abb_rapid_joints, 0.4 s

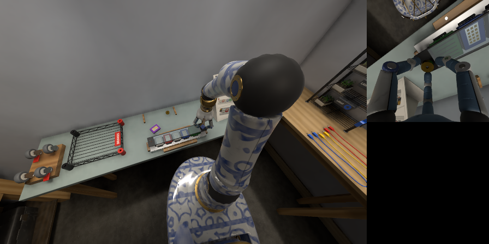R joints 7 10 2 129 -1 41 -42, 395 -31 77, 1 -1 -100, 79 61 0, 35, tips 0 -26 146, 22 13 147, -22 13 147. Torso joints 519. Base. Camera 12 140 673, 57 -9 -81, -15 -99 0
MoveAbsJ [7.3,9.6,2.2,128.7,-0.9,41.3,-42.2], vmax, fine, tool0;
g_MoveTo 35.4;
Set_thumb [0.0,-25.7,146.2];
Set_index [22.3,13.0,146.6];
Set_middle [-22.1,12.8,146.8];
Set_torso [519.2];
Set_base [0.0,0.0,0.0];

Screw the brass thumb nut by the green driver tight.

MoveAbsJ [13.4,10.0,8.5,128.2,-2.2,41.9,-91.1], vmax, fine, tool0;
g_MoveTo 35.3;
Set_thumb [0.0,-25.2,146.1];
Set_index [22.4,13.0,146.7];
Set_middle [-21.7,12.7,146.8];
Set_base [0.2,0.0,0.0];
